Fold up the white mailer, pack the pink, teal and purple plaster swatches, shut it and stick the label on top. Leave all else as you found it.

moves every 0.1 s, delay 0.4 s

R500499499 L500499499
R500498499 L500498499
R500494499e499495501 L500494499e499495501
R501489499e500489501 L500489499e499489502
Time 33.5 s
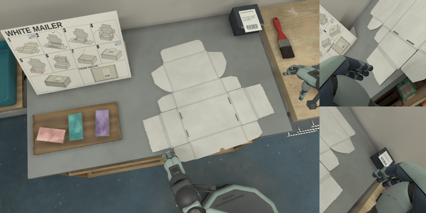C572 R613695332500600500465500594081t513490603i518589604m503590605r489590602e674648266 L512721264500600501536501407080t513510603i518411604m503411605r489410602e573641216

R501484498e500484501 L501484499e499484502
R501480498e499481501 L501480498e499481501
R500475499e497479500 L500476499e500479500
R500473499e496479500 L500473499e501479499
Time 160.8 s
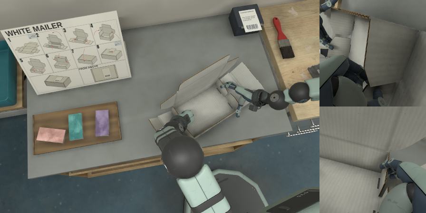C572 R568737331449582474465508593081t512470591i520608592m501612591r489608589e658655321 L519744314471590532413489453000t515471592i516459591m506462550r491464547e511634263

L500502500t502484490i503511491m500500502
L500500500t500497499i500502499m500500501
L501499499t500501500i500499500
Rt500503502m502497502
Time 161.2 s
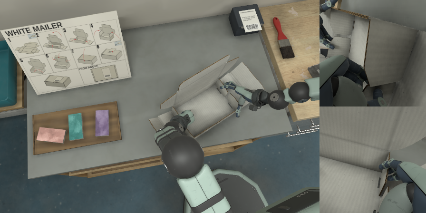C572 R568737331449582473464509593081t513471591i520606593m501612590r490604593e658655321 L519744314471590532413489453000t515470592i516459591m506462550r491464547e511634263

Rt500502501i497501499 L502494497
Rt500501501m502498501 L505483493
Rt500501500 L506471490t500503499i499497500m500500501r500500501
Rt500501501 L503458488500500499500t500506499i498490500m500501504r500501503
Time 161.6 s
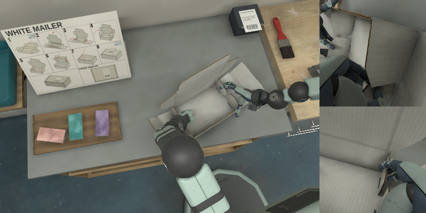C572 R567737331449582472464509593081t513472592i520605594m501612590r490604593e658655321 L519744315472591531412489453000t515471592i516458592m506461551r491464547e511634263

L496454485501499495500t500501499i499494500m500502506r500501504
Rt500503502m502497502 L485462481504498489500t500502499i499494500m500501507r500501504
L476473479506498484500t500502499i500496500m500501506r501501505
Rt499503502i498499501m502496503 L472480479506498481500t499506500i499493500m500500505
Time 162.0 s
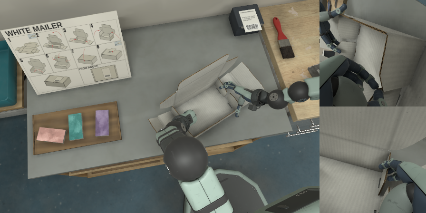C572 R567737331449582472464509593081t513471592i520606593m501613589r490604593e658655321 L521736312472591531412489453000t515472592i516457591m506462551r491464547e513627260

L472485479506498481500t499509501i499491500r500501503
L473490480506497482500t499510500i499490500r500500502
L472497481506497483500t500503500i500498500
Rt500502501 L471506482505497482500t500503499i500498500r500500501
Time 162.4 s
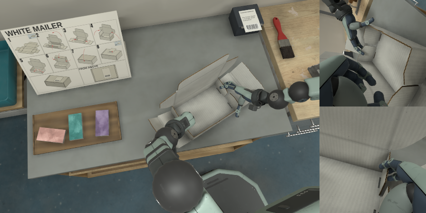C572 R567737331449582472464509593081t514471592i520606593m501613589r490604593e658655321 L516720305485592536413505451007t515476590i515449591m506464559r491465552e504617245

Rt500501501i497500500m502497502 L471513482505498482500t499503500i499497500
L470516482506498482500t499507501i499492500m500500501
Rt500501501 L471517482506497483500t499503500i499496500
L474516484505497484500t500505502i500495500
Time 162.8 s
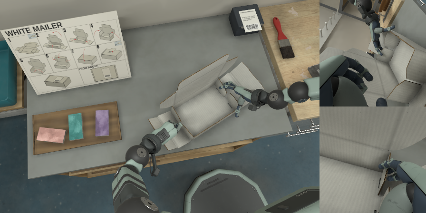C572 R567737331449582472464509593081t513472592i521606593m501612590r490604593e658655321 L504715296509589545420533450021t514485591i514439592m506464562r492466555e487625229

L477514486505498486500t500505503i500495501
L485509490503498491500t500504502
L495503495t500501500
L501500499t500499498
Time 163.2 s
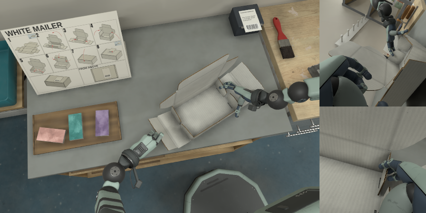C572 R567737331449582473464509593081t513471592i521606593m501612590r490604593e658655321 L492721288530579553435558451028t513490591i513434592m506464562r492466556e475647217

hold
hold
hold
Lt500501504i500497505m499500505r500500502
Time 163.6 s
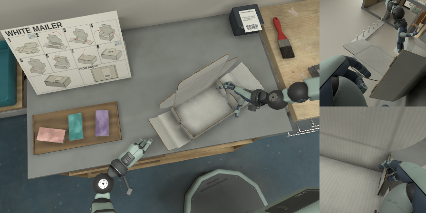C572 R567737331449582473464509593081t513471592i521606593m501612590r490604593e658655321 L485725283540572557445569453034t513494593i513429592m506464563r492466556e473662210

Lt502507510i501490511m499494522r500501515
Lt500513512i503485511m498474538r499488536
L501499500t501515508i504489507m499454536r498461544
Lt500511502i502494501m500456521r498449531
Lt499506499i502498500m499473505r499459512
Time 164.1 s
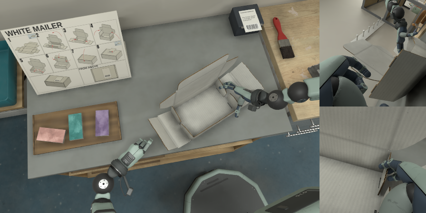C572 R567737331449582473464509593081t513471592i521607593m501612590r490604593e658655321 L485725283540572558445569453034t513493592i513428594m505464564r492466556e473662210

Lm499485499r500476500
Lr500488498
hold
hold
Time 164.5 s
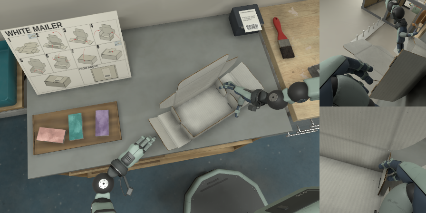C572 R567737331449582473464509593081t513471592i521607593m501612590r490604593e658655321 L485725284540572557445569453077t514508604i516412605m504425606r490435603e473662210

hold
hold
hold
hold
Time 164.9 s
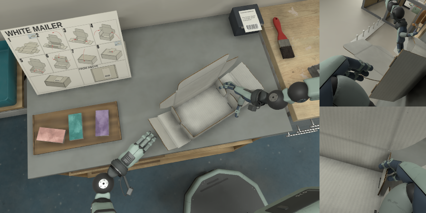C572 R567737331449582473464509593081t513471592i521607593m501612590r490604593e658655321 L485725284540572557445569453080t513511603i518411604m503410605r489411602e473662210

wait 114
R501501499497500498500
R501499500495500497500
R500500501498499499500
R500502501501500501500
Rt500500499i497501499r500505496
Rt499500500
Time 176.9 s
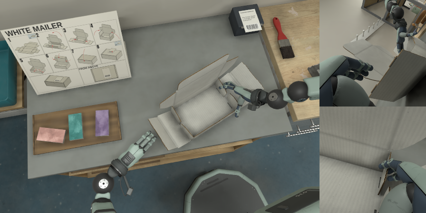C572 R567737331451582471464511593081t513472592i521606593m501613590r490604593e657655321 L485725284540572557445569453080t513511603i518411604m503410605r489410602e473662210

Rr500504497
R501502500t499503502i497499500m503497502
Rm503496502
hold
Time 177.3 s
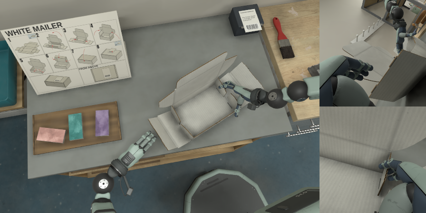C572 R566737332450582472464510593081t514471591i521607593m500612590r489606592e657655321 L485725284540572558445569453080t513511603i518411604m503410605r489410602e473662210

hold
Rt499506504i497499501m503496503
Rt499507505i497498501
hold
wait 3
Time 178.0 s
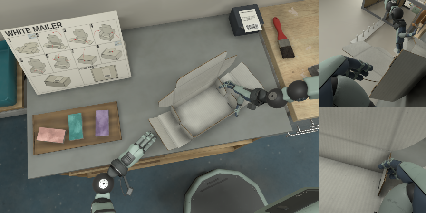C572 R566737332450582472464510593081t514470591i521606593m500612590r489608590e657655321 L485725284540572557445569453080t513511603i518411604m503410605r489410602e473662211

Rt499504503i497500500
Ri497501500
Rt498503502m503497502
Ri497501499
Rt498502501i497501499
Rt499501501
hold
Ri497501499
hold
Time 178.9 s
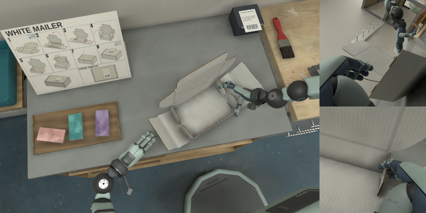C572 R566737332450582472464510593081t514471592i521605594m500611591r489608590e657655321 L485725284540572557445569453080t513511603i518411604m503410605r489410602e473662211

hold
Rt499502501
Rt499503501i497500500
hold
Rt499504502
hold
Rt498504503
Ri497499500
Rm503496502
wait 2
Rt499505503
Rt499506504i497500501
hold
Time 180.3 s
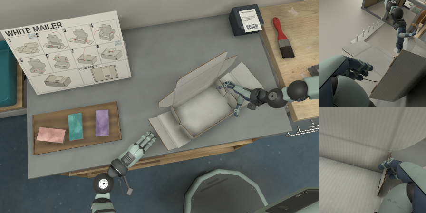C572 R566737332450582472464510593081t514471591i521604593m500611590r489608590e657655321 L485725284540572557445569453080t513511603i518411604m503410605r489410602e473662210

Ri497499501
Rt499504503i497499500
Rt499503502i497500499m503497502
Ri497501499
Rt498502501
Rt498503502
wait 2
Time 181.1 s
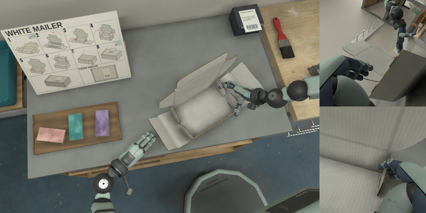C572 R566737332450582471464510593081t514472592i521604594m500611591r489608590e657654321 L485725284540572557445569453080t513511603i518411604m503410605r489410602e473662210

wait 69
L503507501t500497501i500502501m500503501r500503500
L504514502t500495502r500502500
L504516502501500500500i500505501m500505500r500505500
L505516502t500490502i500503501m500502500r500505500
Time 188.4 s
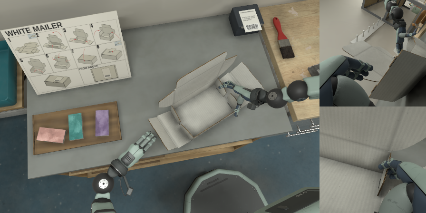C572 R566737332450582472464510593081t514471592i521605593m500611590r489608590e657655321 L485725284540572557445569453080t513511603i518411604m503410605r489410602e473662210

L505516503t500498500i500501500r500501500e502516503
L504515503t500497500i500503500m500502500r500503500e502515501
L504516502t500499499i500504500m500505500r500505500e502517501
L506514503500501500500t500497500i500504500
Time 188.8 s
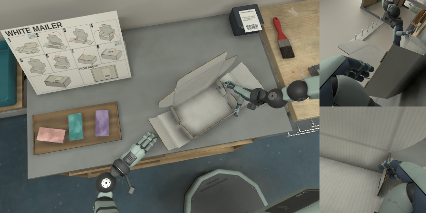C572 R566737332450582472464510593081t514471592i521605593m500611590r489608590e657655321 L486731284540571558445569453079t513506604i518415605m503414605r489414602e473666213

L516501510502502499500t500497500i500504500m500505500r500504500
L528488517504503497500t500495500i500502500m500501500r500503500
L533485520504503496500t500481500i500509501m500505500
L534489521505504495500t501467496i499518500m500509499
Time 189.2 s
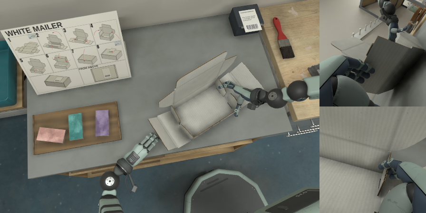C572 R566737332450582472464510593081t514471592i521605593m500612590r489608590e657655321 L488739286540571558445569453071t513502605i518419606m503417605r490419602e474673213

L534497522505504494500t502468494i499519499m500511499
L532503521505505495500t500514500i500494499m500499500
L527498519503506497500t499526502
L521490516501506500500m500493501
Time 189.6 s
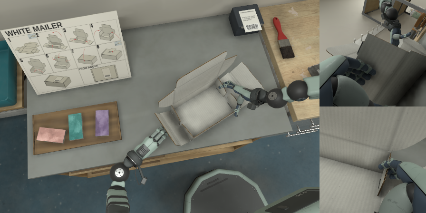C572 R566737332450582472464510593081t514471592i521605593m500612590r489608590e657655321 L499735294546566560446574460054t513490605i518425606m503422605r490422602e474673219

L517486514499506502500i501491499m500498500
L517488511497506504500
L518490510496505505500
L517493509495504506500i500499500r500501500
